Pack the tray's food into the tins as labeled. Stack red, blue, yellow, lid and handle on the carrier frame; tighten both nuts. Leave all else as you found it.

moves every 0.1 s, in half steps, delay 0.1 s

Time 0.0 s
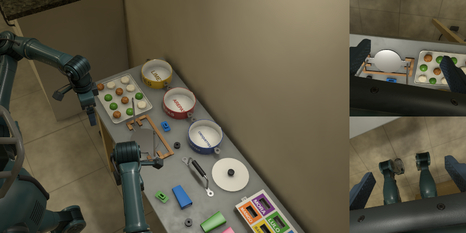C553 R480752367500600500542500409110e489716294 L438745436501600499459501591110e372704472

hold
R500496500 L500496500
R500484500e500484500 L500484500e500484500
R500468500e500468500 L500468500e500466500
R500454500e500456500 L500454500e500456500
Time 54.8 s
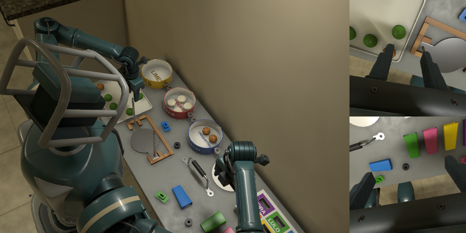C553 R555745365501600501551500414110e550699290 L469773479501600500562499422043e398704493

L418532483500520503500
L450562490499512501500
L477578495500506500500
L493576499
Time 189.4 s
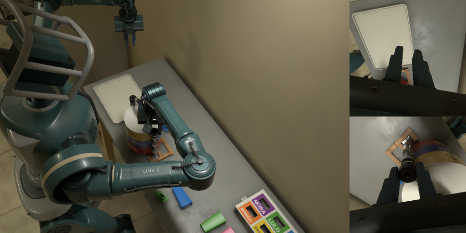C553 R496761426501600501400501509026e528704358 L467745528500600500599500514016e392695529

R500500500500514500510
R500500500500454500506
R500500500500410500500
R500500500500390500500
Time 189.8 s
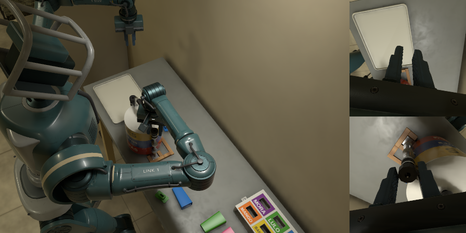C553 R496761426501600501400501506032e528704358 L467745528500600500599500514016e392695529

R500500500500386500500
R500500500500386500500
R500500500500386500500e500496500
R500500500500386500500
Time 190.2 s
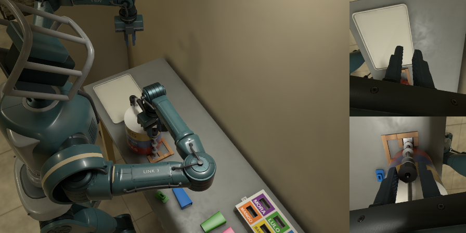C553 R496761426500600501428501430032e528705358 L467745528500600500599500514016e392695529

R500500500500394500500
R500500500500434500500
R500500500500484500487
R500500500500544500500
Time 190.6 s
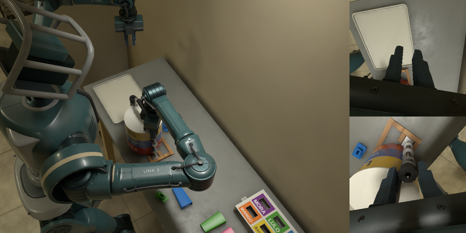C553 R496760427500600501480501402032e528705358 L467745528500600500599500514016e392694529

R500500500500590500500
R500500500500610500500
R500500500500614500500e499496502
R500500500500616500492
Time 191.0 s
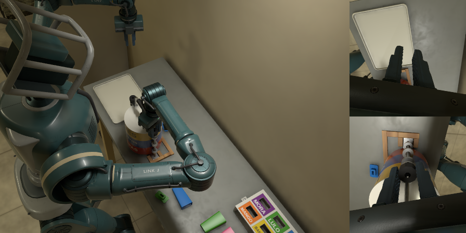C553 R496761426501600501426501432026e528705358 L467745528500600500599500514016e392694529

R500500500500616500500
R500500500500616500500
R500500500500608500500
R500500500500568500500
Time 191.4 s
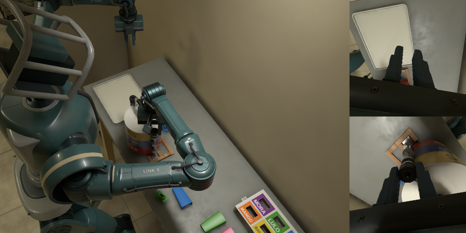C553 R496761426501600501400501509026e528705358 L467745528500600500599500514016e392695529

R500500500500514500510
R500500500500456500506
R500500500500410500500e500494500
R500500500500388500500
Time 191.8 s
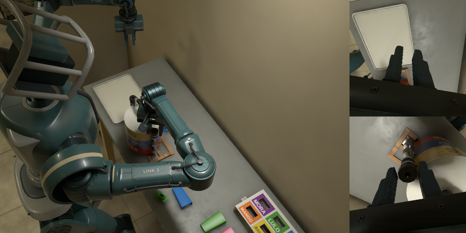C553 R496761426501600501400501506032e528705358 L467745528500600500599500514016e392694529

R500500500500386500500
R500502500500386500500
R500500500500386500500
R500500500500384500500
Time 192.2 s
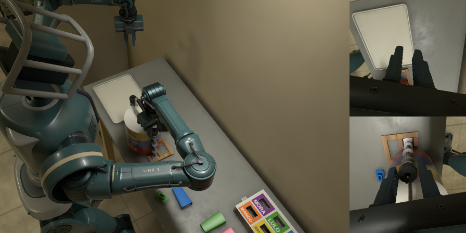C553 R496761426501600501428501430032e528704358 L467745528500600500599500514016e392694529

R500500500500392500500
R500500500500432500500
R500500500500474500500
hold
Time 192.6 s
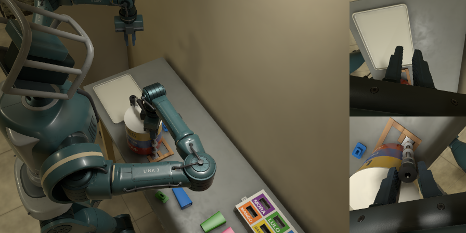C553 R495761426500600501481501402032e528705358 L467745528500600500599500514016e392694529

hold
R500500500500546500488
R500500500500592500500
R500500500500614500500e500494500 Le498500499
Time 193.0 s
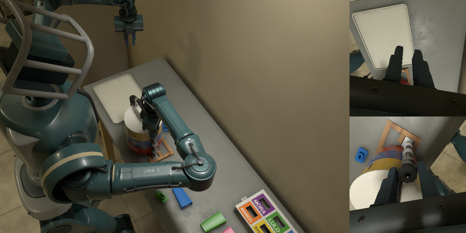C553 R496761426500600501461501408027e528705358 L467745528500600500599500514016e392694529

R500500500500614500500
R500500500500614500500
R500500500500616500492
R500500500502614501500
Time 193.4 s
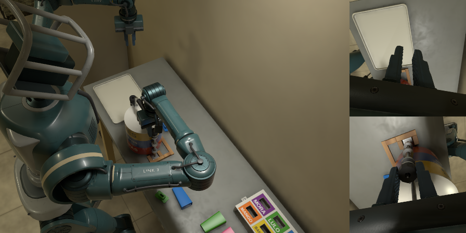C553 R496761426501600501406501467026e528704358 L467745528500600500599500514016e392694529

R500500500502606501500
R500500500500568500500
R500500500500518500510
R500500500500458500506
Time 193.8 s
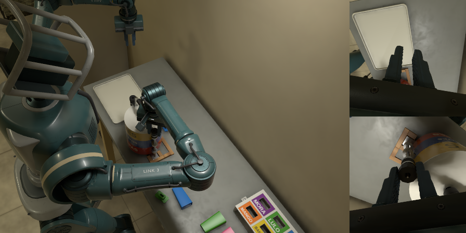C553 R496761426501600501404501527026e528705358 L467745528500600500599500514016e392694529

R500500500500412500500
R500500500500390500500e499496502
R500500500500386500500
R500500500500386500500
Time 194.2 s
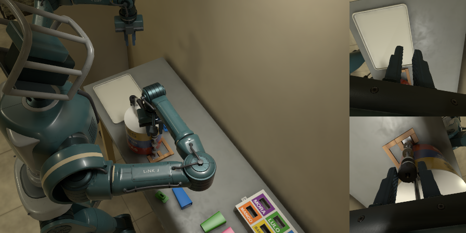C553 R496761426501600501406501465032e528705358 L467745528500600500599500514016e392694529

R500500500500386500500
R500500500498386499500
R500500500498392499500
R500500500500434500500
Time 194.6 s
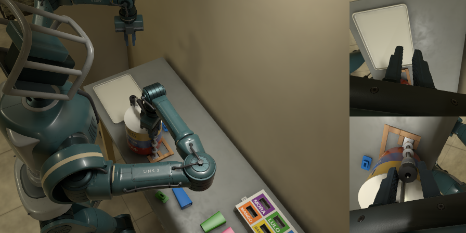C553 R496761426501600501462501408032e528705358 L467745528500600500599500514016e392694529

R500500500500484500487
R500500500500544500500
R500500500500590500500e500494500
R500500500500612500500
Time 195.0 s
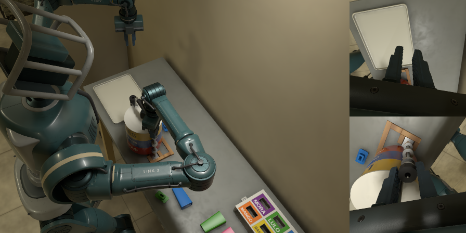C553 R496761426501600501460501409027e528705358 L467745528500600500599500514016e392694529

R500500500500614500500
R500500500502614501492
R500500500502614501500
R500500500500616500500
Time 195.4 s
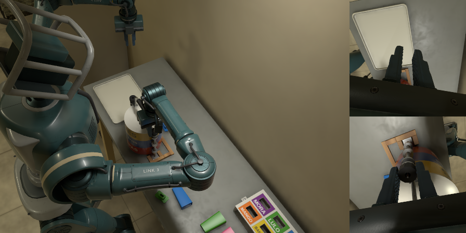C553 R496761426501600501405501468026e528705358 L467745528500600500599500514016e392693529

R500500500500608500500e500494500
R500500500500566500500
R500500500500514500510
R500500500500456500506
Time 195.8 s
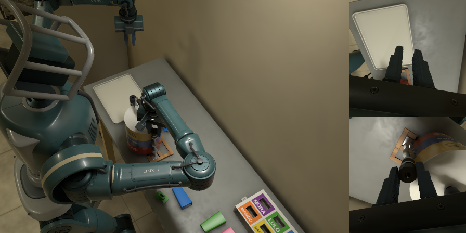C553 R496761426501600501404501528026e528704358 L467745528500600500599500514016e392694529

R500500500500410500500
R500500500500390500500
R500500500500386500500
R500500500500384500500
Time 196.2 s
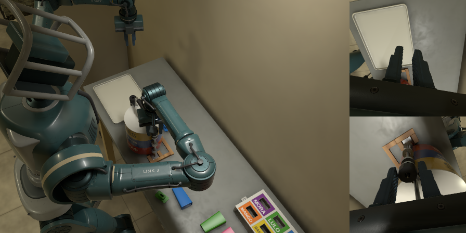C553 R496761426501600501406501466032e528705358 L467745528500600500599500514016e392694529

R500500500500384500500
R500500500500384500500e500496500
R500500500500394500500 Le502504501
R500500500500432500500
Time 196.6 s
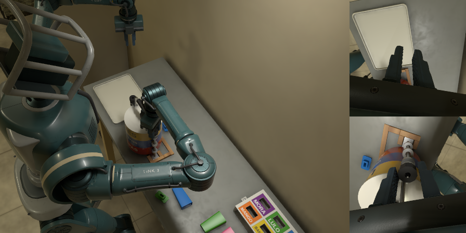C553 R496761426500600501462501407032e528705358 L467745528500600500599500514016e392694529

R500500500500474500500
hold
hold
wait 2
R500498500
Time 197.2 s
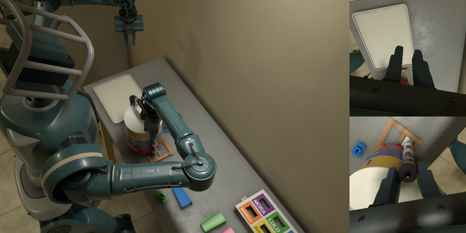C553 R496761426500600501482501402032e528705358 L467745528500600500599500514016e392694529

R500482500
R500460500
R500430500
R498408503
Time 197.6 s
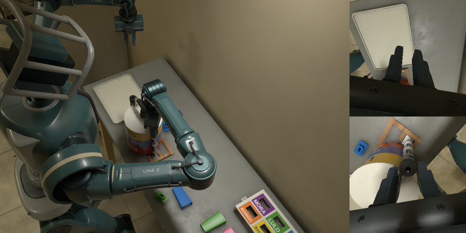C553 R495755426500600501482501402032e528703358 L467745528500600500599500514016e392694529

R490414517
R478436536
R461466566
R446488592
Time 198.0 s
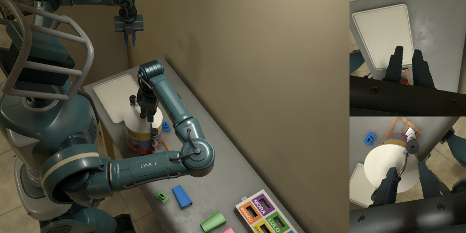C553 R492739432500600501481501402032e526694362 L467745528500600500599500514016e392694529

R436500607e458486616
R436504607e449488612
R442512599
R451522586
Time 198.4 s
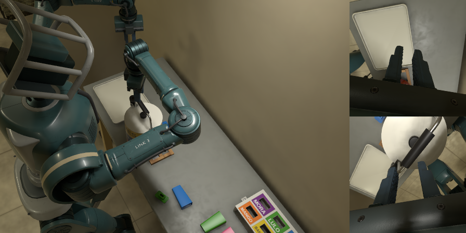C553 R479739453500600500482500402032e518691385 L467745528500600500599500514016e392694529

R468538556
R483550530
R494548511
R500536503
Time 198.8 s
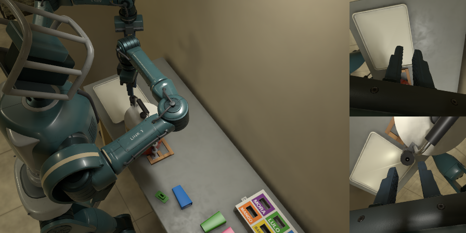C553 R473747464500600501481501402032e511694398 L467745528500600500599500514016e392694529

R500520500
hold
hold
hold
R500512500
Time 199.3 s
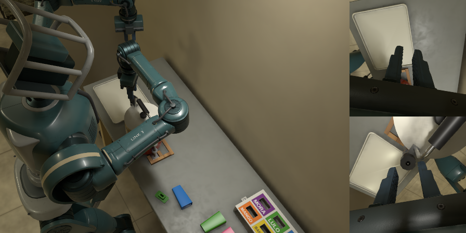C553 R473751464500600501481501402032e511696398 L467745528500600500599500514016e392694529

R501524498
R501530498
R500530500
R500524500
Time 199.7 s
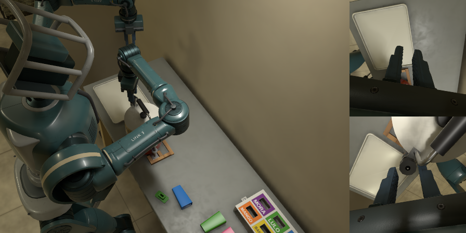C553 R473755464500600501481501402032e511698398 L467745528500600500599500514016e392694529

R500518500
R500512500
R500510500
hold
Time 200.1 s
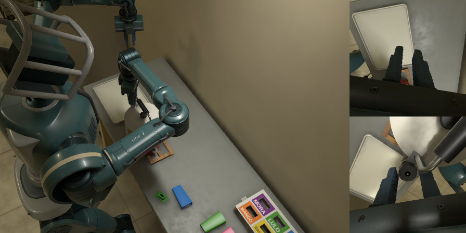C553 R473759464500600501482501402032e511701398 L467745528500600500599500514016e392694529

hold
hold
R500500500500546500487
R500500500499592502500
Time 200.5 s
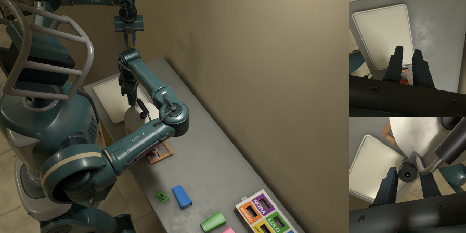C553 R473759464500600501479501402032e511701398 L467745528500600500599500514016e392694529

R500500500499612502500
R500500500500614500500
R500500500500616500500
R500500500500616500500
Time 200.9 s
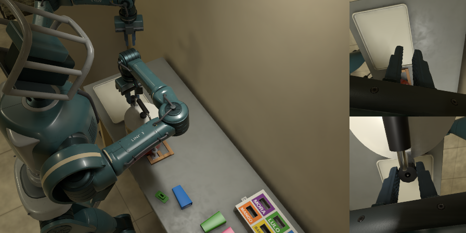C553 R473759464500600501415501448027e511700398 L467745528500600500599500514016e392694529

R500500500500616500490
R500500500500606500500
R500500500500568500500
R500500500500518500510
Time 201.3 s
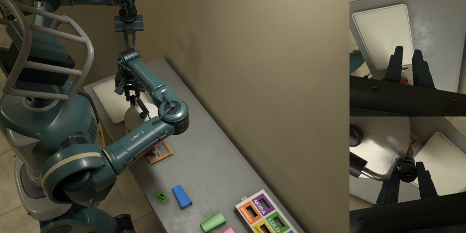C553 R473760464501600501403500523027e511699398 L467745528500600500599500514016e392694529

R500500500500458500505
R500500500500412500500
R500500500500388500500
R500500500500384500500
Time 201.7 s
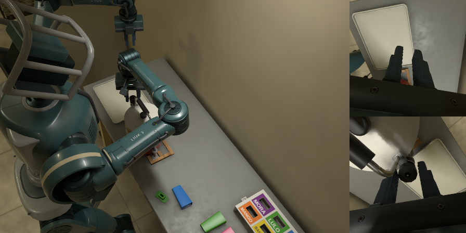C553 R473760464500600501401501486032e511699398 L467745528500600500599500514016e392694529

R500500500500384500500
R500500500500386500500
R500500500500386500500
R500500500500392500500
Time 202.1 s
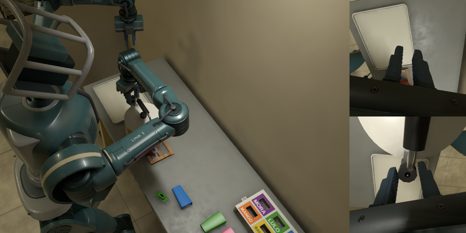C553 R473759464500600501444501417032e511700398 L467745528500600500599500514016e392694529

R500500500500434500500
R500500500500486500488
R500500500500544500500
R500500500500590500500
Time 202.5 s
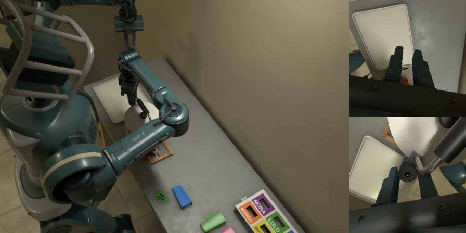C553 R473759464500600501475501403027e511701398 L467745528500600500599500514016e392694529

R500500500500612500500
R500500500500614500500
R500500500500614500490
R500500500500616500500
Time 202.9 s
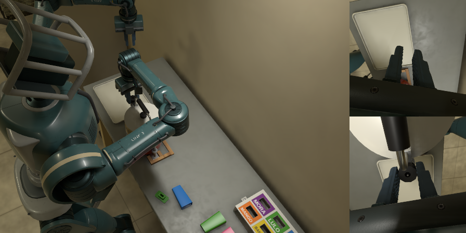C553 R473760464500600501414501449027e511700398 L467745528500600500599500514016e392694529

R500500500499616502500
R500500500499608502500
R500500500500566500500
R500500500500514500510
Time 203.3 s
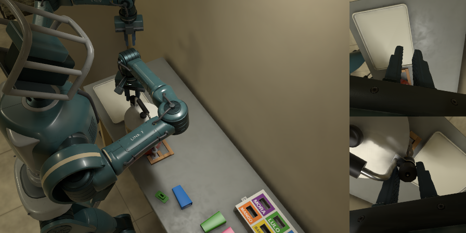C553 R473760464501600501403500525027e511699399 L467745528500600500599500514016e392694529

R500500500500456500505
R500500500500410500500
R500500500500388500500
R500500500500386500500
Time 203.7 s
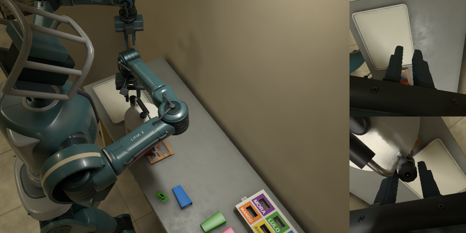C553 R473760464501600501401501485032e511699399 L467745528500600500599500514016e392694529

R500500500500386500500
R500500500500386500500
R500500500500384500500
R500500500500392500500
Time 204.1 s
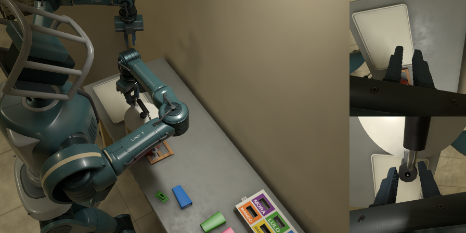C553 R473760464500600501444501417032e511700398 L467745528500600500599500514016e392694529

R500500500500434500500
R500500500500486500488
R500500500500544500500
R500500500500590500500
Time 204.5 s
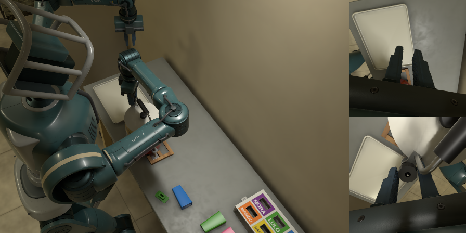C553 R473760464500600501475501403027e511701398 L467745528500600500599500514016e392694529

R500500500500612500500
R500500500500616500500
R500500500500616500500
R500500500500614500490
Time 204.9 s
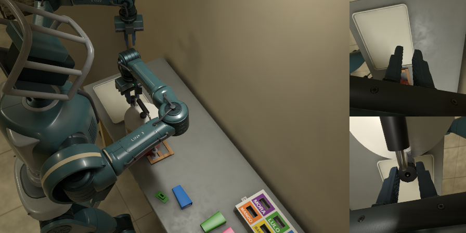C553 R473760464500600501414501450027e511700398 L467745528500600500599500514016e392694529

R500500500500614500500
R500500500500608500500
R500500500502568501500
R500500500502516501510
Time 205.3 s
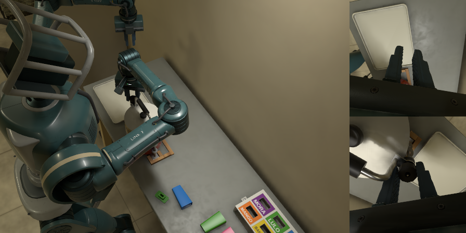C553 R473760464501600501403501525027e511699399 L467745528500600500599500514016e392694529

R500500500500454500505
R500500500500410500500
R500500500500390500500
R500500500500386500500
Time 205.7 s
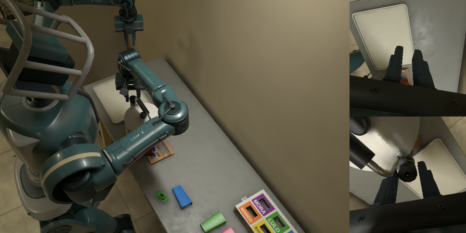C553 R473760464500600501401501486032e511699399 L467745528500600500599500514016e392694529

R500500500500384500500
R500500500500384500500
R500500500500384500500
R500500500500394500500
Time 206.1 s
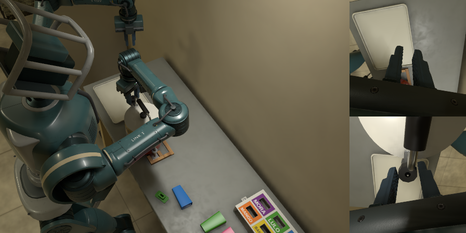C553 R473760464500600501445501417032e511700398 L467745528500600500599500514016e392694529

R500500500500432500500
hold
hold
hold
